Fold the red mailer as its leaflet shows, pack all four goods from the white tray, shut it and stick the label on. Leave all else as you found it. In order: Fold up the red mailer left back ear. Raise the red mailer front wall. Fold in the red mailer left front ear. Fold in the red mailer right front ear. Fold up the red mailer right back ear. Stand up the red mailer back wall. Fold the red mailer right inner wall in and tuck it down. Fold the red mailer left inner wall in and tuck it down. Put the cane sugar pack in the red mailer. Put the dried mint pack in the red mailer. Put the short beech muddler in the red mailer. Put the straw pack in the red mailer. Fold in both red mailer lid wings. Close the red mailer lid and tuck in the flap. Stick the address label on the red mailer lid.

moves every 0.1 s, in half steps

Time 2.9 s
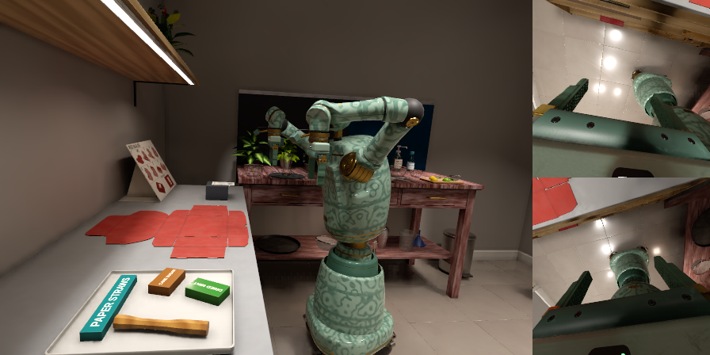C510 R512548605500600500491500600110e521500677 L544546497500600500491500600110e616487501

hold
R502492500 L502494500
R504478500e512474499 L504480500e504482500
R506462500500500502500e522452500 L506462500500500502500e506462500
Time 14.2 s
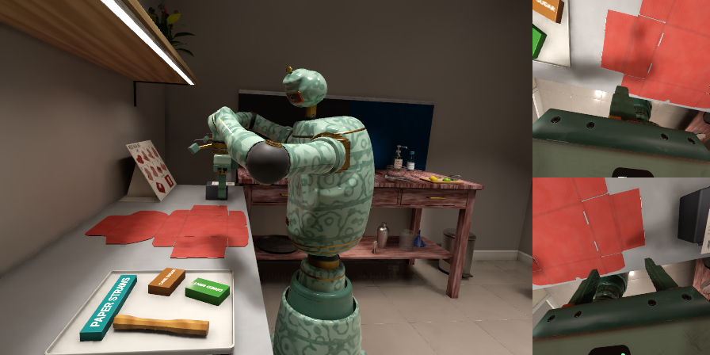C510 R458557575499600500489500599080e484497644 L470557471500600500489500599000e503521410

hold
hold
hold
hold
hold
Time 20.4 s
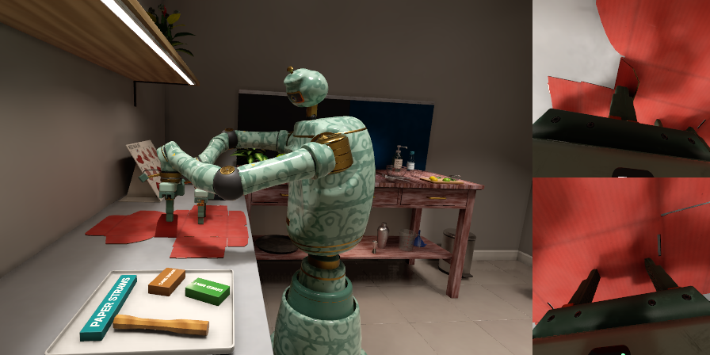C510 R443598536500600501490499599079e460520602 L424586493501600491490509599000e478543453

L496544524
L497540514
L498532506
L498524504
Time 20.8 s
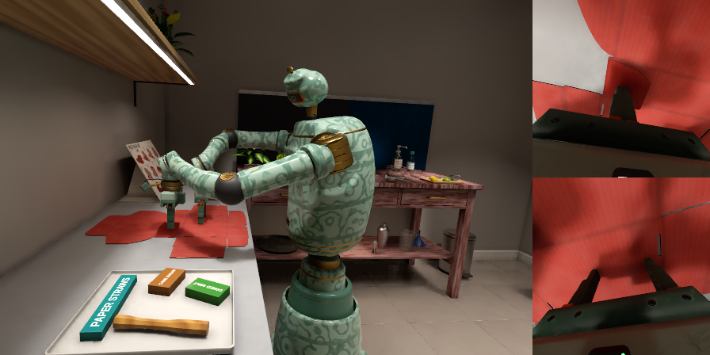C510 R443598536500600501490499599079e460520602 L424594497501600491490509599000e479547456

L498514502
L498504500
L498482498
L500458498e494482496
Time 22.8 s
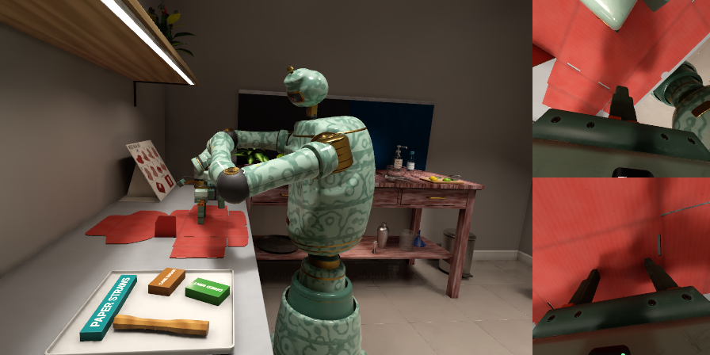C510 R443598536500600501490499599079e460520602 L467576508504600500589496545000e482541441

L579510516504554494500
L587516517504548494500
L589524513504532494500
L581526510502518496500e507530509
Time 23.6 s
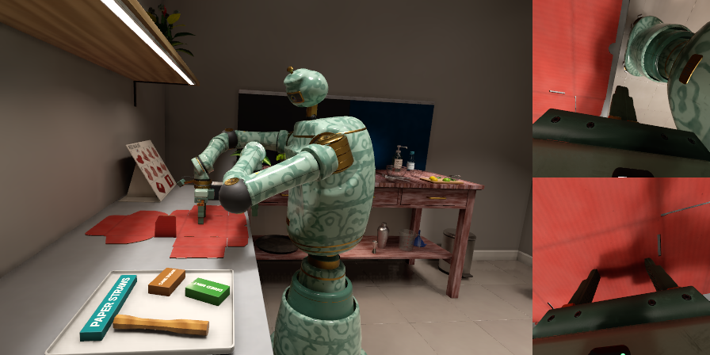C510 R443598536500600501490499599079e460520602 L494583513508600501599492510000e483549444

hold
hold
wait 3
L494502500
hold
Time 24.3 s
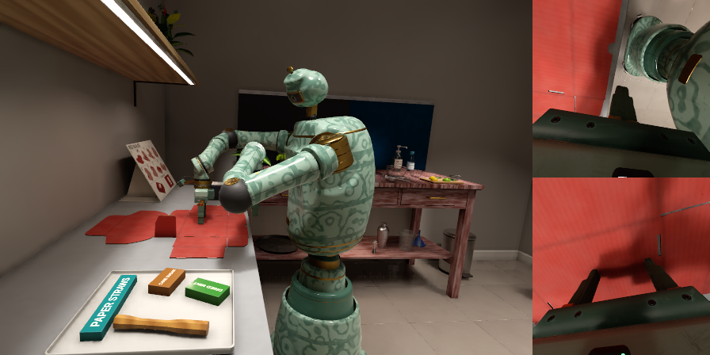C510 R443598536500600501490499599079e460520602 L494583513508600501599492510000e483549444

hold
hold
L496518498
L494538498
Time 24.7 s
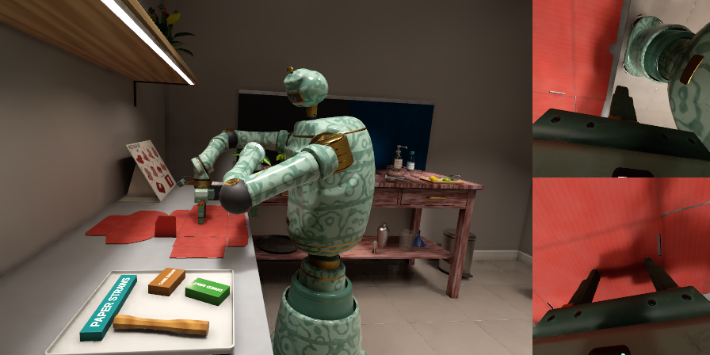C510 R443598536500600501490499599079e460520602 L494584513508600501599492510000e484550443

L492556497500500498500e531556494
L490562497e536564497
L490552497e534552499
L490536499
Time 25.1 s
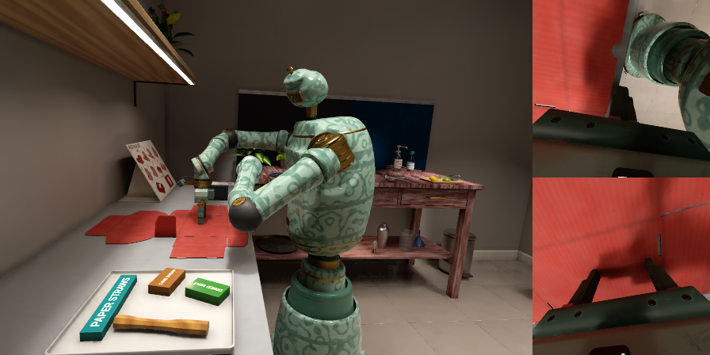C510 R443598536500600501490499599079e460520602 L492596512509600500599491510000e491562442

L486518499
L482506499
L478504498
L482504499
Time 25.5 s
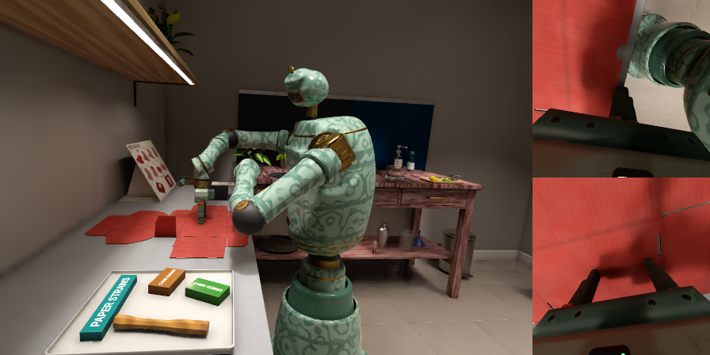C510 R443598536500600501490499599079e460520602 L491598512510599501599490510000e492563442

R502518500 L484502499
L486500499
L488498499
L490494499
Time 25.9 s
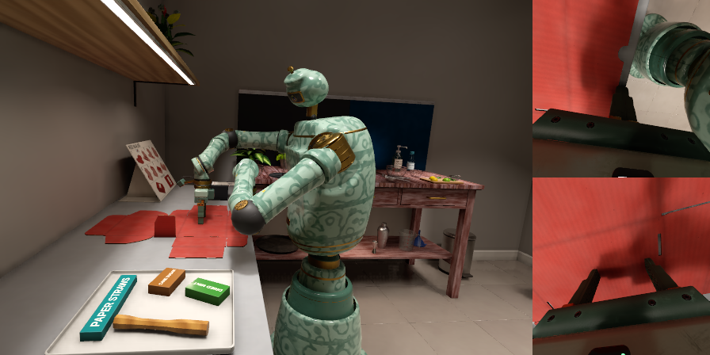C510 R443598536500600501490499599079e460520602 L490598512510599500599490510000e492563442

L490488501
L490484501
L486476501
L484468501
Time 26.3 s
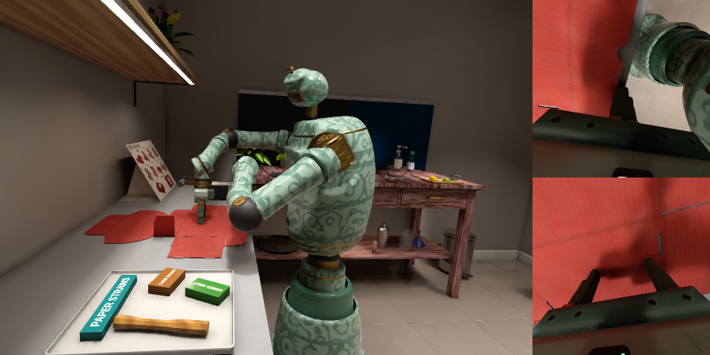C510 R443598536500600501490499599080e460520602 L490596512510599500599490510000e490560442

L478464500
L480468500e486476501
L498490502e498498502
L518518503e510522503
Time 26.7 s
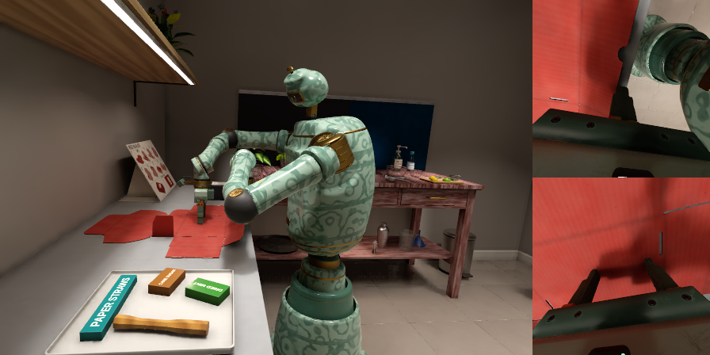C510 R443598536500600501490499599080e460520602 L487590511510599500599490510000e487556442

L524538504e520538502
L516544503e526542502
L498528500
L482506499
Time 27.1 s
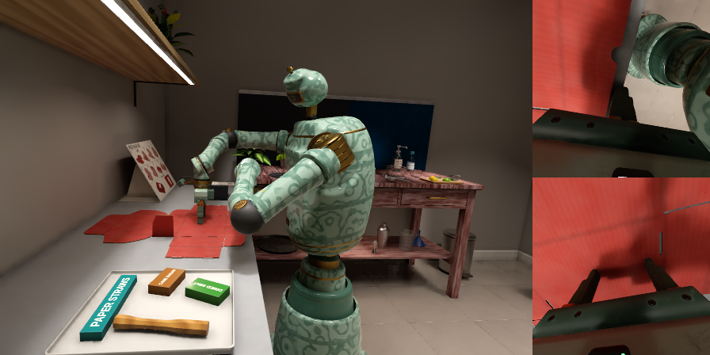C510 R443598536500600501490499599080e460520602 L491598512509600500599491510000e491563443

L478482498503498508500
L482464499507498515500
L476456498508500521500
L468456496508500521500e493482489
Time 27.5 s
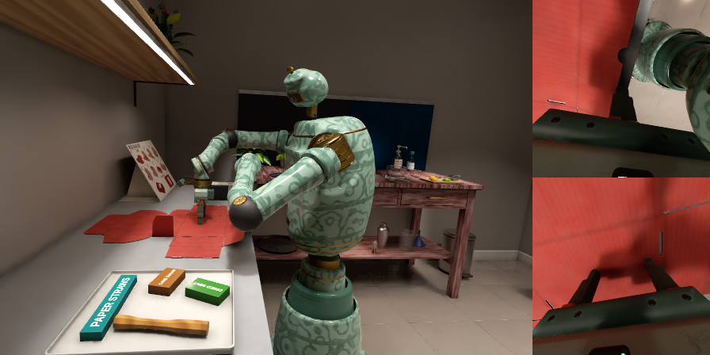C510 R443598536500600501490499599080e460520602 L488593512503600504599497510000e490559441

L462460495508500521500e497488490
L456464497508500521500e501492490
L450474496508500521500e507502492
L446484494507500519500e513516493
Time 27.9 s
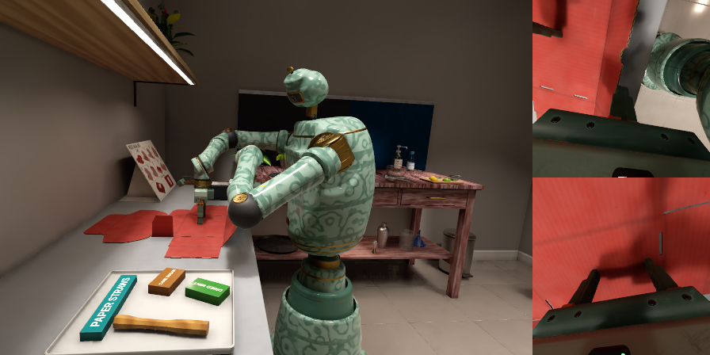C510 R443598536500600501490499600080e460520602 L481585511489599510599510510000e490558439

L442498493503498512500e514520499
L442506493e512520505
L448510496
L454512496
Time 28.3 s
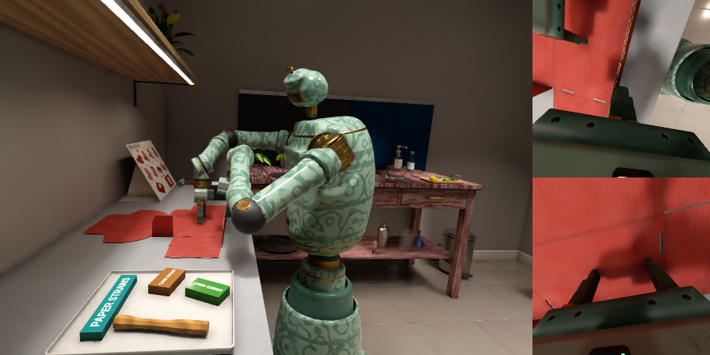C510 R443598536500600501490499600080e460520602 L471584510483598512598516510000e492561439

L454522496
L456536497500500502500
L466544497
L476546498
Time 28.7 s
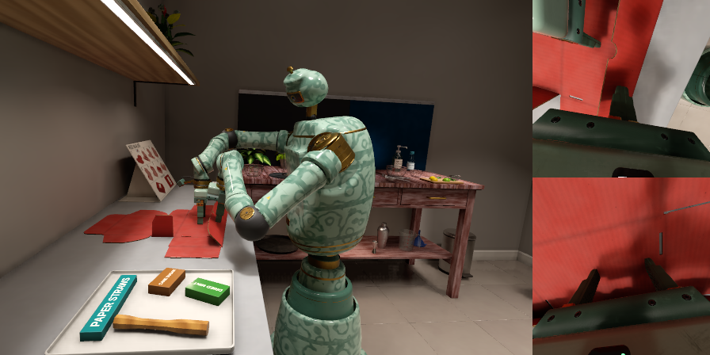C510 R443598536500600501490499600080e460520602 L461590509482598512598517510000e495567442

L486540499e527540514
L494536498
L508526499499498492500
R496502500500500500500 L496500500500500498510
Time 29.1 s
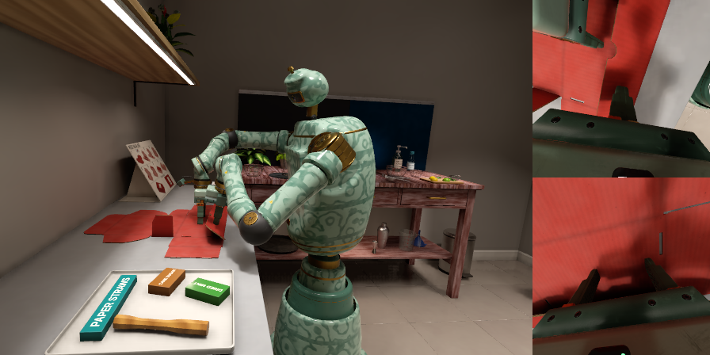C510 R443598536499600501490499600080e460520602 L460592509480597512598518510000e497569443

L494500502502502500505
hold
L500504502
hold
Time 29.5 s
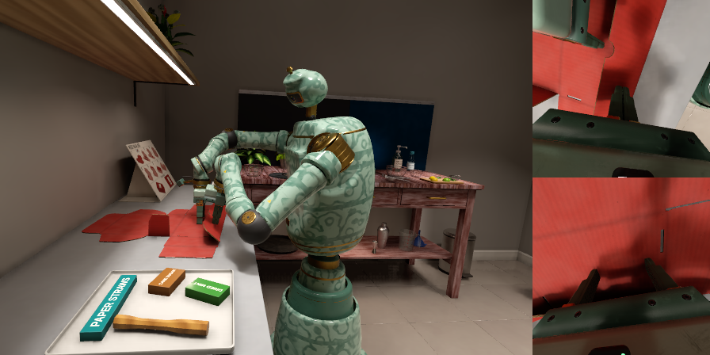C510 R442598536499600501490499600080e460520602 L459591509480597512598519510000e496569443

hold
hold
hold
R500508500 L522498498497504486500
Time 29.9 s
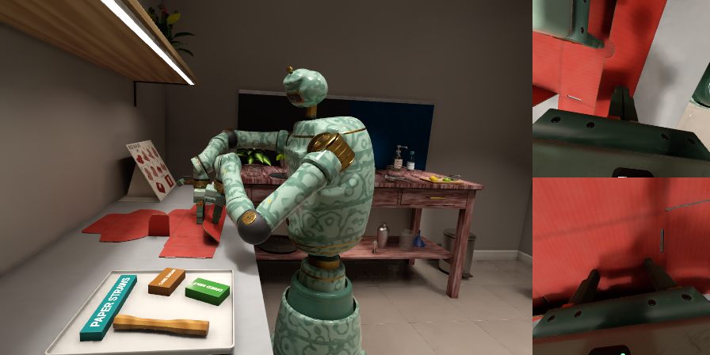C510 R442598536499600501490499600080e460520602 L459591509480597512598519510000e496569443

R500512500 L545490491494506471500
R500516500 L562492479492506469500
R500520500 L573502464494504475500e505474458
L570514445497504486500e538500445
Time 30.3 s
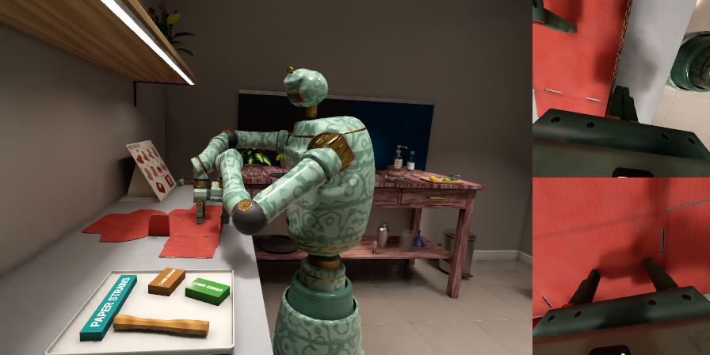C510 R442598536499600501490499600080e460520602 L471589505498600509600501506000e494561437

L558524428e561516433
L534528422e571520435
L514528427e568518445
L503522442e553510462
